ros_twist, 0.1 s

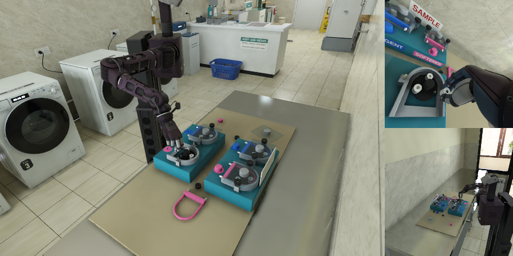R 203 -602 132, 0 0 -100, 64 -77 0, 10, tips 13 28 105, 20 50 105, 5 51 105, -8 34 48, -18 34 43. Base. Camera 399 -1299 691, -15 82 -55, 99 15 -5

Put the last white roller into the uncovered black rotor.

twist: {linear: {x: 0.030, y: -0.002, z: -0.052}, angular: {x: 0.01, y: 0.01, z: 0.19}}
gripper: {position: 0.000}
thumb: {thumb_x: 0.000, thumb_y: 0.000, thumb_z: 0.000}
index: {index_x: 0.000, index_y: 0.000, index_z: 0.000}
middle: {middle_x: 0.000, middle_y: 0.000, middle_z: 0.000}
ring: {ring_x: 0.000, ring_y: 0.000, ring_z: 0.000}
little: {little_x: -0.005, little_y: 0.016, little_z: -0.014}
cmd_vel: {linear: {x: 0.000, y: 0.000}, angular: {z: 0.00}}
